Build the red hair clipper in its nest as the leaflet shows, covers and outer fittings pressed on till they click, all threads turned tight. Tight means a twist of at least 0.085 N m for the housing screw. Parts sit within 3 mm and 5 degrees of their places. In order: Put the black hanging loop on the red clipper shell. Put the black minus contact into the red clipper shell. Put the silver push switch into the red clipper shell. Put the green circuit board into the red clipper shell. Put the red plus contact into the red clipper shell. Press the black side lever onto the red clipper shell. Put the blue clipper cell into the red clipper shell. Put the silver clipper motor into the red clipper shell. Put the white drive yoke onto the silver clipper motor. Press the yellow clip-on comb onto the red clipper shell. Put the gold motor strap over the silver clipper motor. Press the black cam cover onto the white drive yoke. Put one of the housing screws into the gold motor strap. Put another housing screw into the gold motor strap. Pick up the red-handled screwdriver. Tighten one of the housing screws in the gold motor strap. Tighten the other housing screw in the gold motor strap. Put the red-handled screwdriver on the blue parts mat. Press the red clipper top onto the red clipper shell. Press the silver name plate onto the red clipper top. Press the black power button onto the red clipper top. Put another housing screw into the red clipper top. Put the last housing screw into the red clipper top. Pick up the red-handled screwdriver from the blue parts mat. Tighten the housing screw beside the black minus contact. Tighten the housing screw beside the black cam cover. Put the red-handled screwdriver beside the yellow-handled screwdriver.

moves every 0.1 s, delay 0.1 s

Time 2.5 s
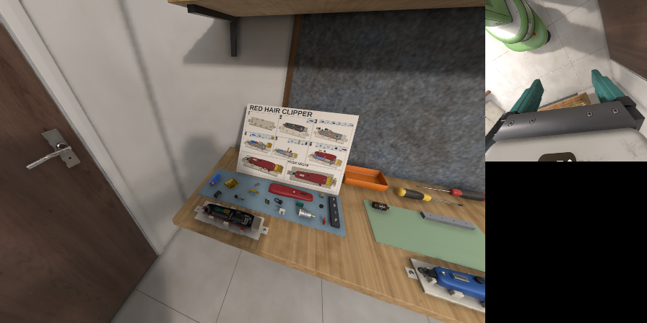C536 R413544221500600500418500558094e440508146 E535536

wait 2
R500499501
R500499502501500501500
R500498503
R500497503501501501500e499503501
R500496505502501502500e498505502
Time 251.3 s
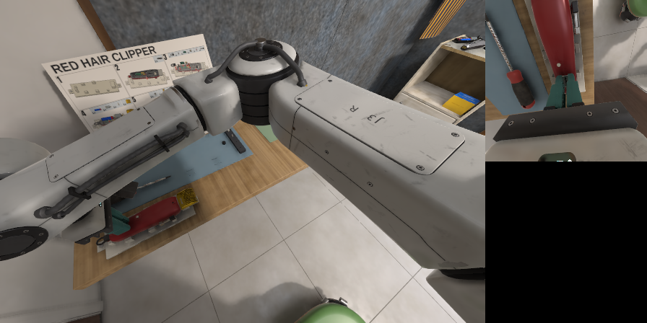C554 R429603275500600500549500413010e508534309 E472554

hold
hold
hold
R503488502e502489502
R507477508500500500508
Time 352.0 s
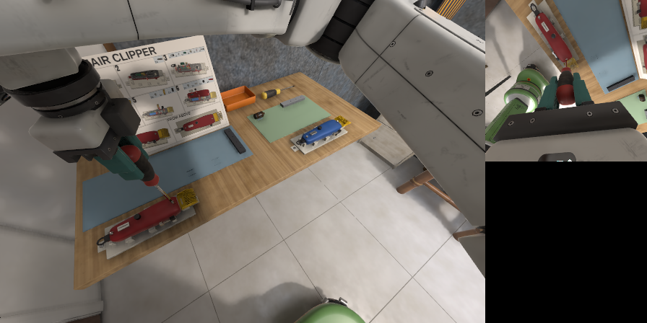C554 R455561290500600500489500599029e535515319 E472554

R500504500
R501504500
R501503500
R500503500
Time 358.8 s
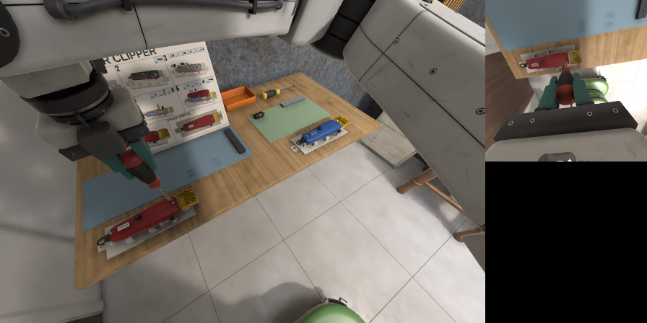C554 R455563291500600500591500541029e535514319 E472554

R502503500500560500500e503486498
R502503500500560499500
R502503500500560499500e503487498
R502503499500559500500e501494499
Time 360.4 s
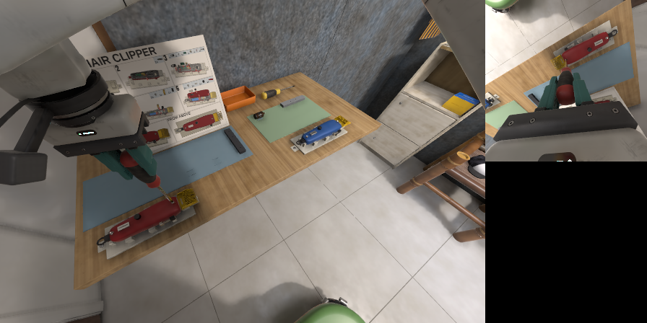C554 R455563289500600500401500489029e537490313 E472554

R500503500499543500500
R500503500499521500500
hold
hold
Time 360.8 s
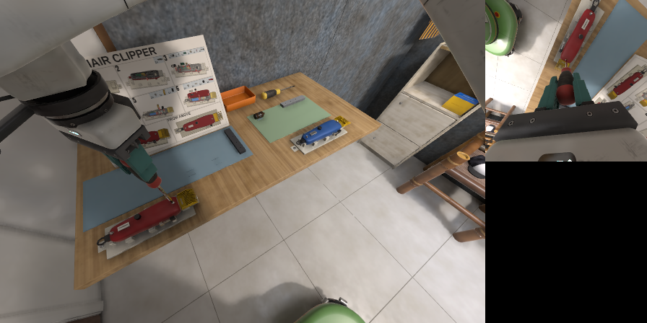C554 R455563289500600500407500537029e537491313 E472554

Re500505502
R501499499499499500500e501509504
R501495499499493500500e501514506
R501494500499475500500e501520508
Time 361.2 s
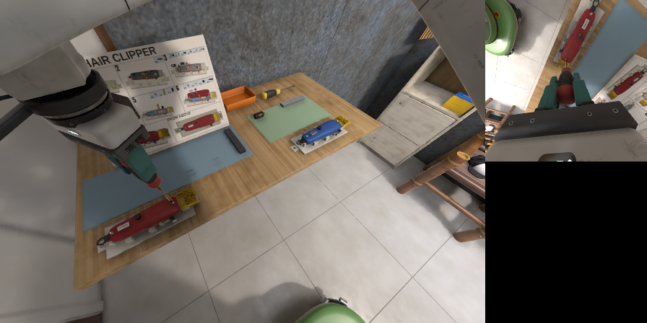C554 R455563289500600500406500535029e537492313 E472554

R501497500500456500500
R502499500500446500500
R502499500500443500500e498516505
R501500501500442500500
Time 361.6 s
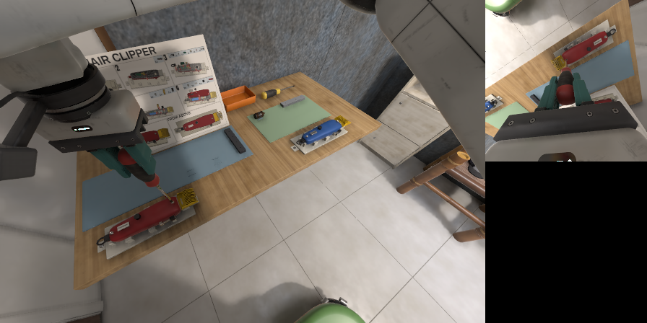C554 R456561289500600499404500472029e537500317 E472554

R501500501500441500500
R501500501500442500500e499509502
R501500501500444500500e499502500
R500500502501444500500
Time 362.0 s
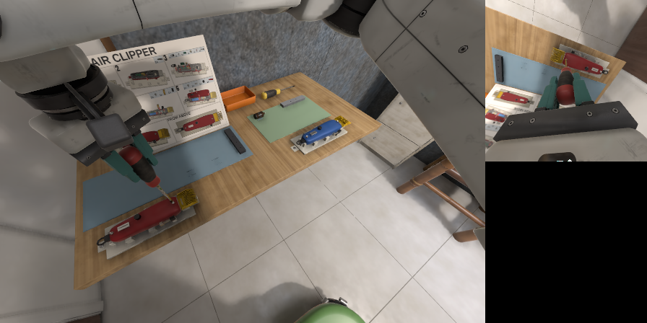C554 R456562290501600499458500409029e537507318 E472554

R500500502500442500500e499514503
R500499501500441500500
R499499501500442500500e499511502
R499500501500442500500
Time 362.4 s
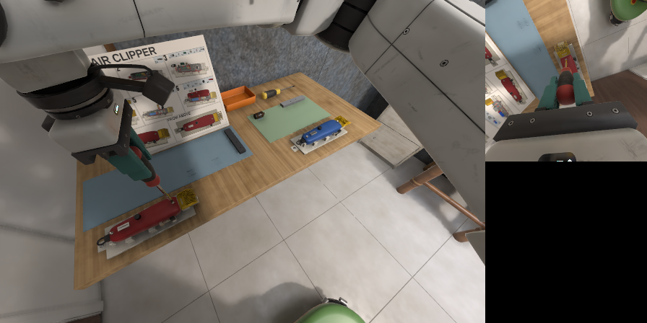C554 R456562290501600500541500409029e536511319 E472554

R499500501500441500500e497511501
R499500500500441500500
R498500500500442501500e498512501
R498500500500442500500e498504500
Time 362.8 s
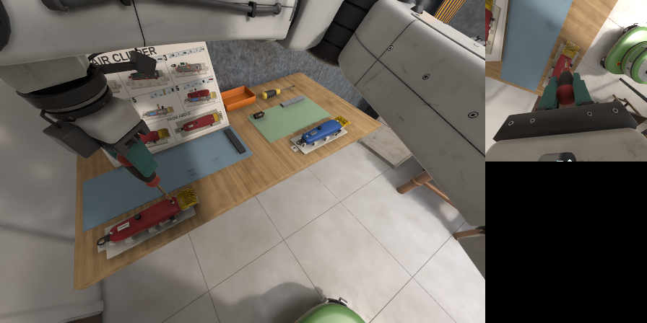C554 R456562291501600501596500472029e535516320 E472554

R499500499500441500500e499501500
R499499499500441500500e502495500
R499500499499442500500e503493500
R499499499500442500500e501498500
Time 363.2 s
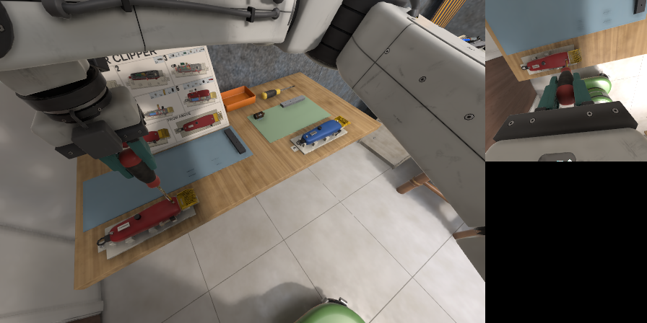C554 R455562291500600501584500555029e535517320 E472554

R499500498500443500500
R500503498500460500500
R500506500500485500500
R501505501499516500500e501498500
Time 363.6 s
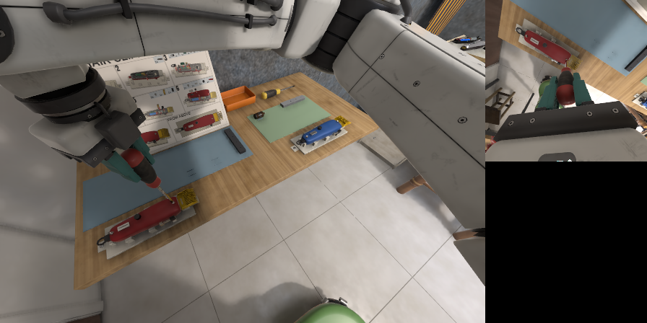C554 R455563290500600501532500595029e534519320 E472554

R501504501499543500500e504491500
R501504501500556500500
R501504500500560500500
R502504500500560500500e502491499
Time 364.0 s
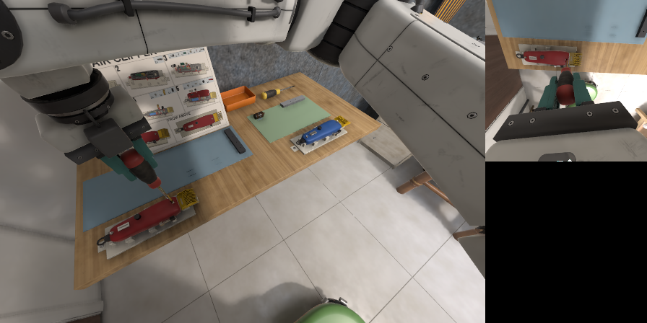C554 R455563291500600500580500560029e535517320 E472554

R502504500500560500500e503489499
R502504500500560500500e504488499
R502504500500560500500e502488498
R502504499500560500500e502489498
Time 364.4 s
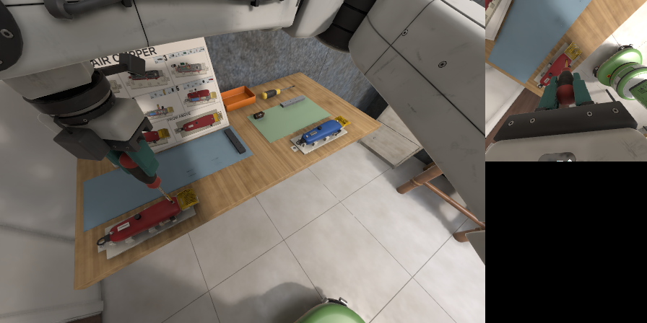C554 R455563291500600501597500478029e536512319 E472554

R502504499500561500500e502488498
R502504499499560500500e501495499
R501504499499558499500
R501504498500558499500
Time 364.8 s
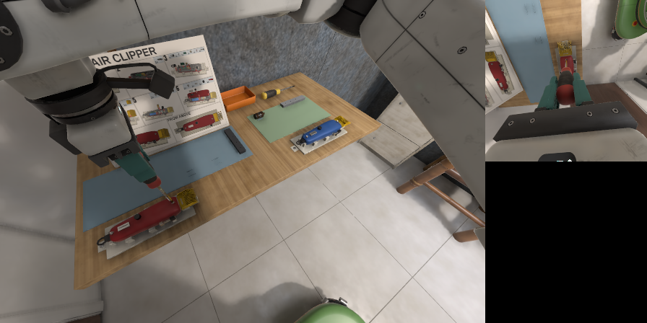C554 R456563290500600500546500411029e537507318 E472554

R501504498500559499500
R501504498500560500500e502487497
R501504498499561500500e500483495
R500504498500560499500e500483495
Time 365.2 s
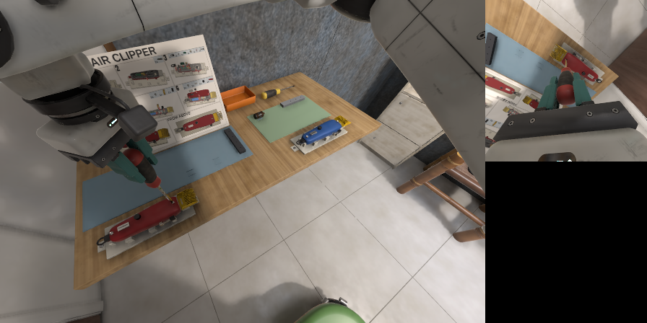C554 R456563290500600500463500407029e537503317 E472554

R500504498499560499500e499486495
R499504498499560500500e499485494
R499504499499560500500e499484493
R499504499499560500500e498484493
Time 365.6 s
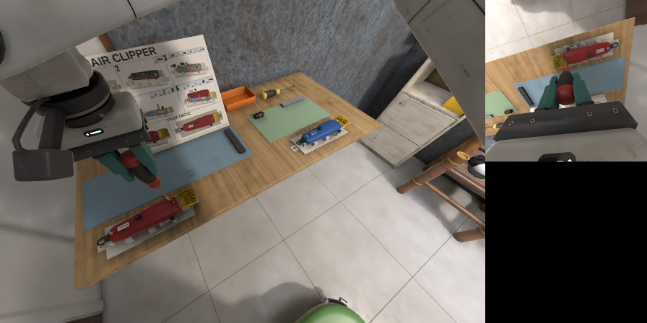C554 R455563289500600500405500468029e537495315 E472554

R499504499500560500500e498483492
R500504499500543500500
R500504500499520500500
hold
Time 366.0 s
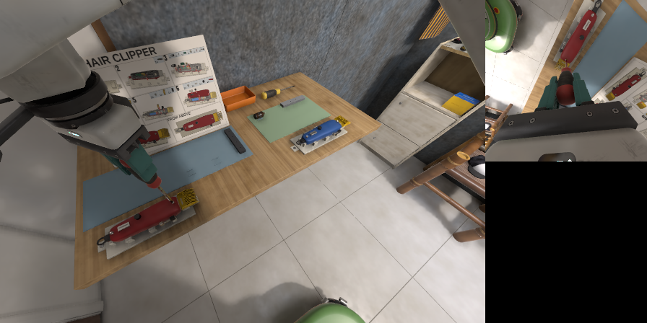C554 R455563289500600500407500535029e536488311 E472554

hold
R501499499499499500500
R501496499499494500500e501510505
R501495499499475500500e501522510
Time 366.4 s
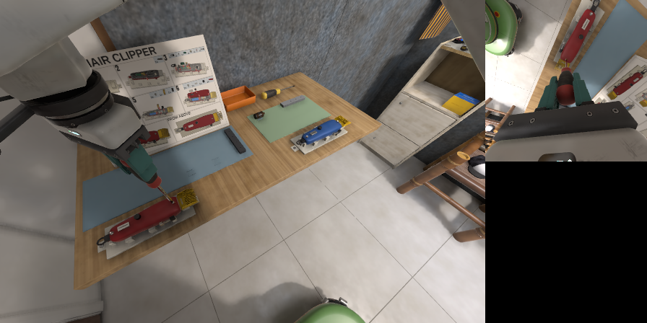C554 R455563289500600499406500535029e537488311 E472554

R501497500500456500500
R502499501500446500500
R502500500500443500500e499519507
R501500501500442500500
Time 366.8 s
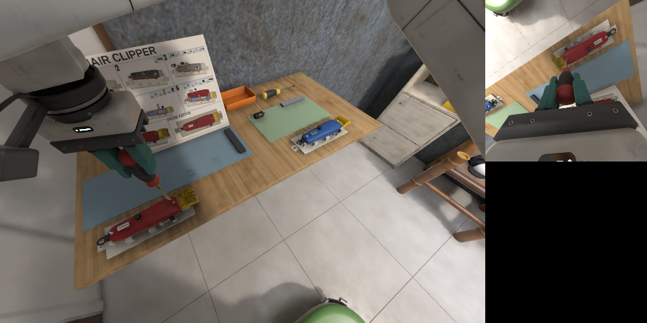C554 R456562289500600499408500462029e537499316 E472554

R501499500500441500500e498514504
R501500501500441500500
R501500501500442500500e500514504
R500500501500443500500e499508502
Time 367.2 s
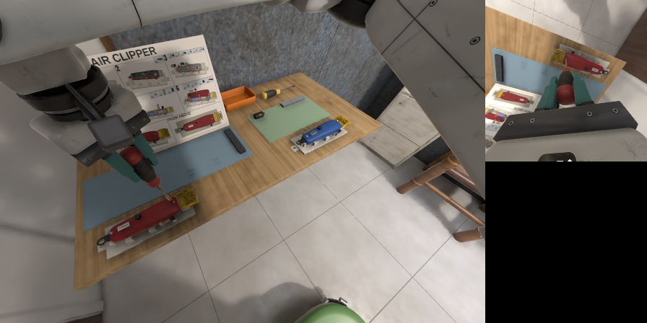C554 R456562290501600499459500409029e537504318 E472554

R500500501500443500500e499505501
R499500502500443500500
R499500502500442501500e498512502
R499500501500442501500
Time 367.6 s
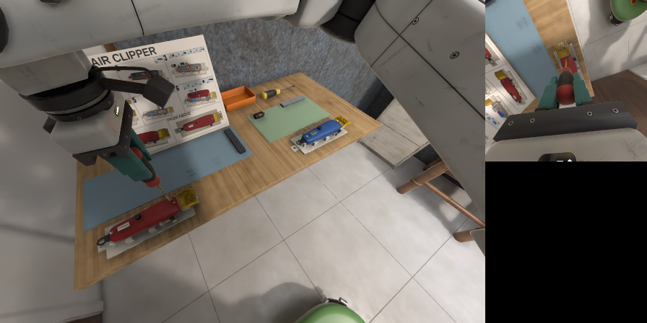C554 R456562290501600500541499409029e536509319 E472554

R500500501500442500500e498513502
R499500500500442500500
R499500500500441500500e497511501
R498499500500441500500
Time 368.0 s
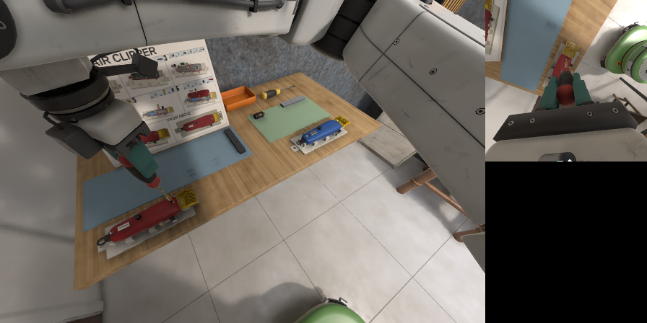C554 R456563291500600500596500471029e536514319 E472554

R498499499500442501500e498511501
R499500499500442501500e498505500
R499500499500441500500e500500500
R499500499500441500500e500500500
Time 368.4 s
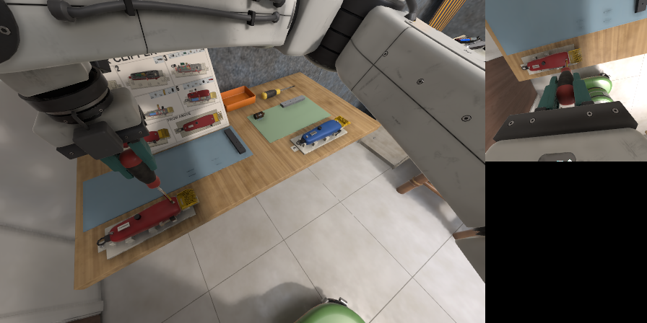C554 R455563290500600500584500554029e535518320 E472554

R499500498500443500500e500492499
R500502499500461500500
R500505499500485500500
R500505500500516500500e501498500
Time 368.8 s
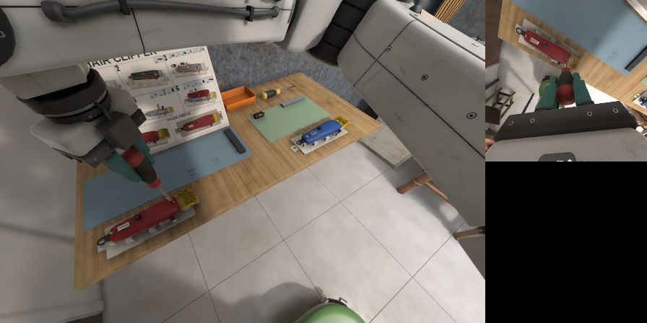C554 R455563290500600500532500595029e535516320 E472554

R501504501500542500500e504492500
R501504501499556500500e505491500
R502504501500560500500e503491499
R502504500500560500500e503491499
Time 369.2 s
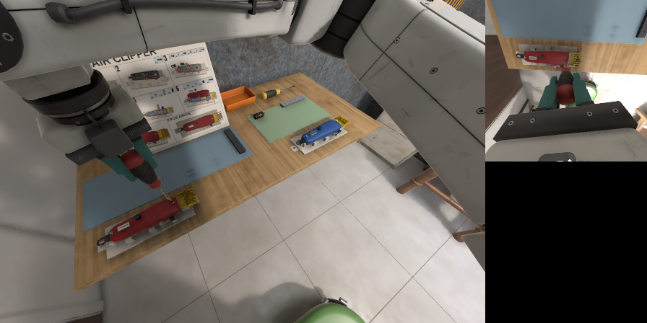C554 R455564291500600500580500560029e535514319 E472554

R502504500500560500500e504490499
R502504500500560500500e502488498
R502504500500559500500e503492499
R502504499500558500500e502497500
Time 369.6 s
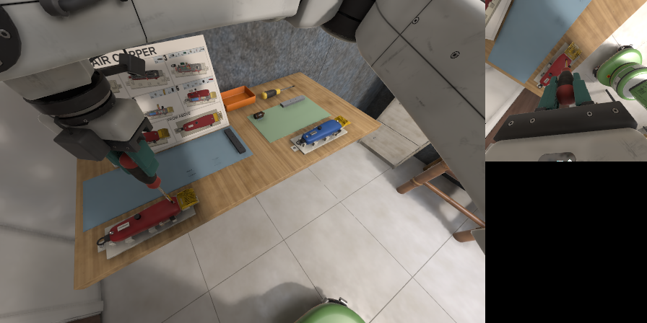C554 R455563291500600501598500478029e536508319 E472554

R502504499500559500500e501495499
R501504499500560500500e502490498
R501504499499560500500e501488497
R501504498499560500500e501486496
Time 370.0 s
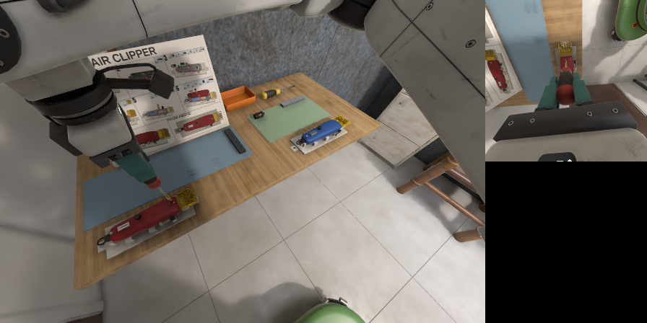C554 R456564290500600500547500412029e537505318 E472554

R501505498500560500500e500487496
R500505498500560500500e500485495
R500505498499561500500e499484494
R500505498499561500500
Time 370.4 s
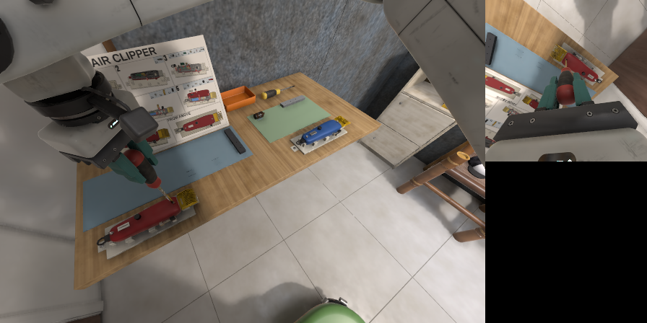C554 R456564290500600500453500412029e537496315 E472554

R500505498500560500500
R499505498500559500500e498485493
R499505499499558500500e498490495
R499505499499558500500e499505502
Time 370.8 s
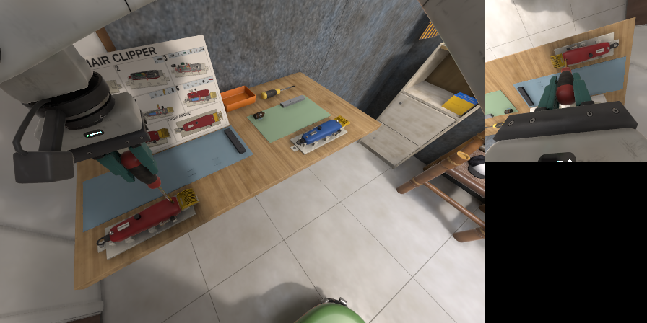C554 R455564289500600500406500467029e537491313 E472554

R499505499499558500500e499506503
R499505500499545500500
R500505500499523500500
hold
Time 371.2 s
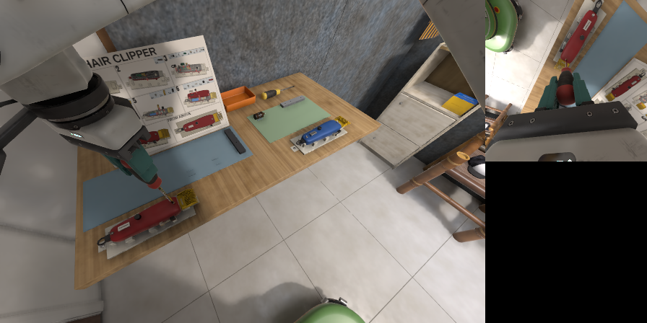C554 R455564289500600500406500535029e536491313 E472554

hold
hold
R501500499499499500505e501506502
R501496499499493500500e502513506
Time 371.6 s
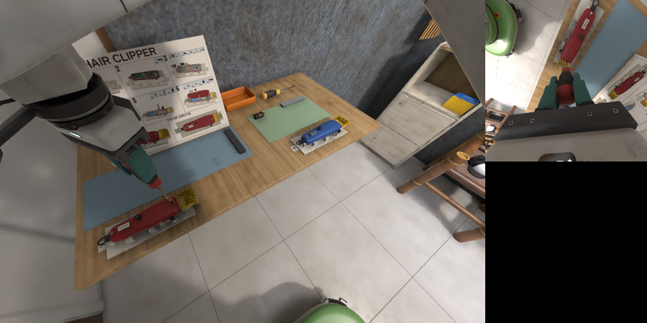C554 R455564289500600500407500537029e536490312 E472554

R501496499499475500500e501521509
R501497500499456500500e500522509
R502500500500446500500
R502499500500443500500
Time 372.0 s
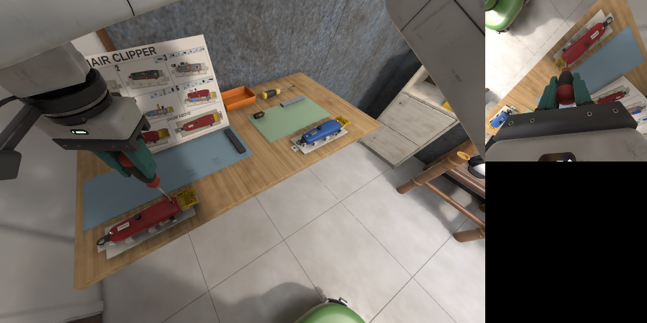C554 R455562289500600499400500492029e537497315 E472554

R501500501500442500500e500516505
R501500501500441500500
R501500501501442500500e499513503
R501500501500444500500e499505501
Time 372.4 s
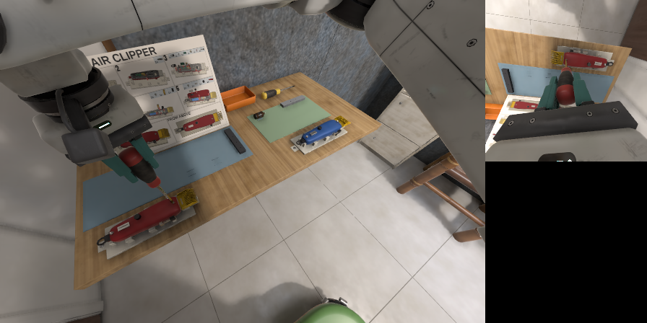C554 R456563289501600499441500420029e537505318 E472554

R500499501500443500500e500504501
R500499501500442500500
R500500501500442500500e499514503
R499500501500442500500
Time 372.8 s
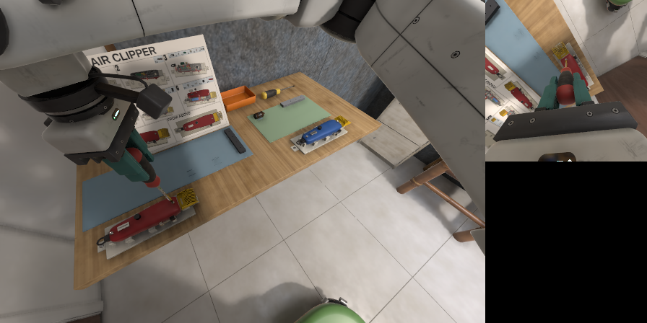C554 R456562290501600500521500402029e537508318 E472554

R499500501500441500500e498512502
R499500501500441500500
R499500501500442500500e498510501
R498500500500442500500
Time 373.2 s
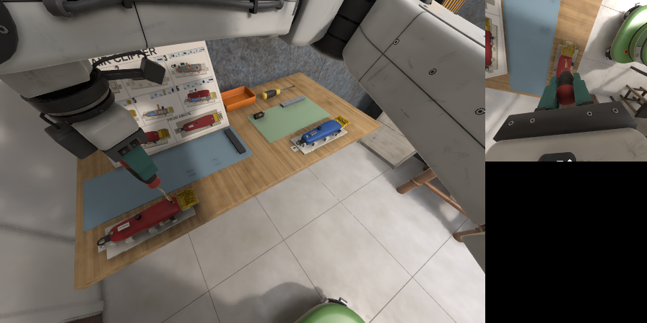C554 R456563290501600500588500452029e536514319 E472554

R498500500500441501500e499510501
R499500499500441501500
R499500499500442500500e499502500
R499500499500442500500e500500500
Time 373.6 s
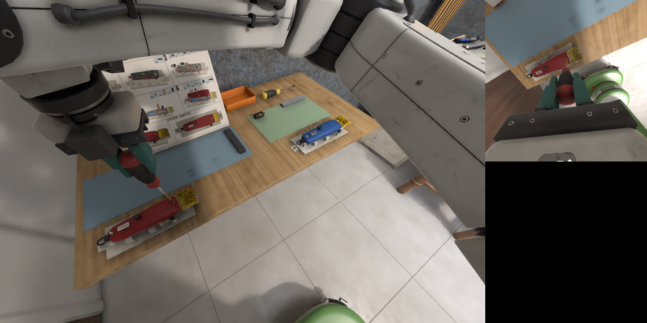C554 R455563290500600500593500535029e535519320 E472554

R499499499500441500500e501490499
R499500499500443500500e500492499
R500502499500461500500
R500506499
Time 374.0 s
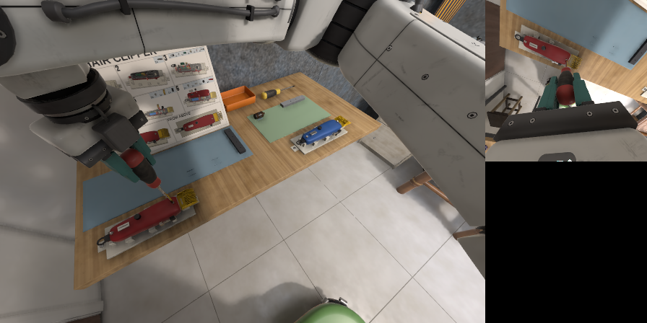C554 R455563290500600500534500594029e535517320 E472554

R500505500500515500500
R500505500499540500500e502496500
R501505501499552500500e504493500
R502505501500555500500e504493500
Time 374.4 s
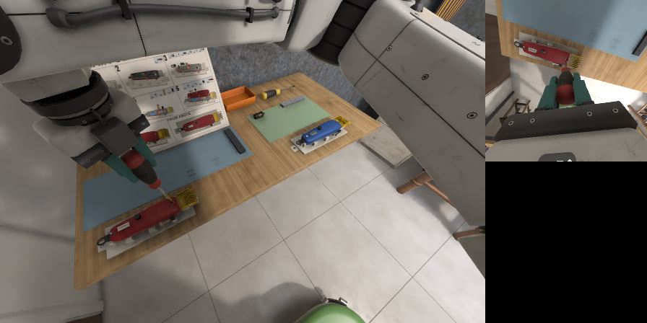C554 R455564290500600500571500571029e535515319 E472554

R502505500500556500500e502492499
R502505500500557500500e503491499
R502505500500557500500e503491499
R502505500500556500500e502492499
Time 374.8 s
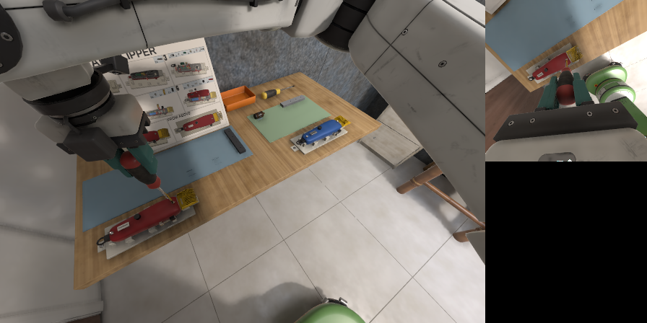C554 R455564291500600501600500507029e536511319 E472554

R502505499500556500500e503491499
R502505499500556500500e501495499
R502505499499556500500
R501505499499557500500
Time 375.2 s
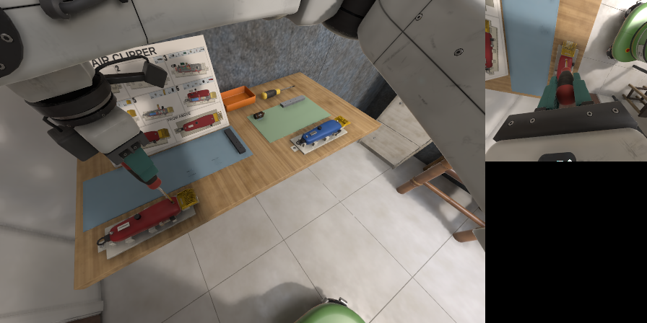C554 R456564290500600501574500433029e537507318 E472554

R501505499499557500500
R501505498500555500500e500489497
R501505499500538500500e501491498
hold
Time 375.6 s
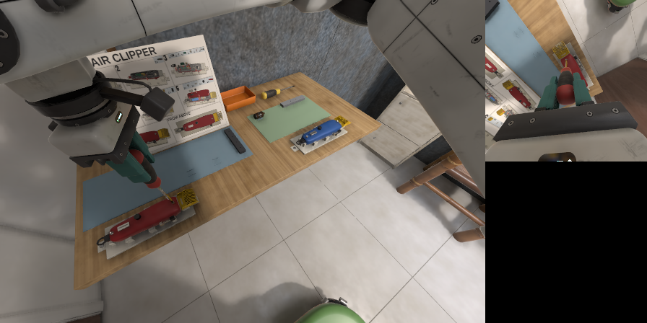C554 R456564290501600500506500400029e537504318 E472554

R501505500499504500500
hold
R501505499500502500500
R500505499500510500500
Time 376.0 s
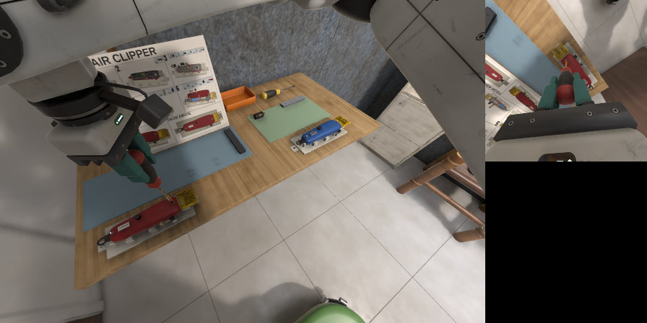C554 R456564290500600500499500400029e537503317 E472554

R500505499500519500500
R500505499499517500500
hold
hold
